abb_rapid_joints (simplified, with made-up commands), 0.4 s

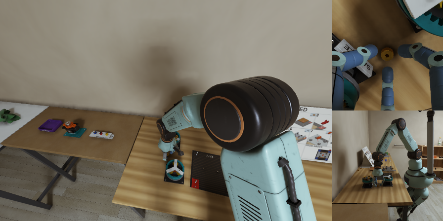R joints -26 27 109 -8 35 -74, 396 205 26, 0 0 -100, -28 96 0, 34, tips 0 -25 147, 22 12 146, -22 13 146. Torso joints 215. Base. Camera 59 210 669, 74 0 -68, 0 -100 0
MoveAbsJ [-25.8,26.7,109.4,-7.7,34.9,-74.4], v10, fine, tool0;
g_MoveTo 33.9;
Set_thumb [0.0,-24.8,146.5];
Set_index [21.7,12.5,146.2];
Set_middle [-21.6,12.6,146.4];
Set_torso [214.8];
Set_base [0.0,0.0,0.0];

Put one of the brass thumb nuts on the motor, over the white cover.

MoveAbsJ [-25.8,27.7,109.5,-8.0,33.6,-74.1], v30, fine, tool0;
g_MoveTo 34.0;
Set_thumb [0.0,-24.9,146.5];
Set_index [21.8,12.6,146.2];
Set_middle [-21.2,12.9,146.3];
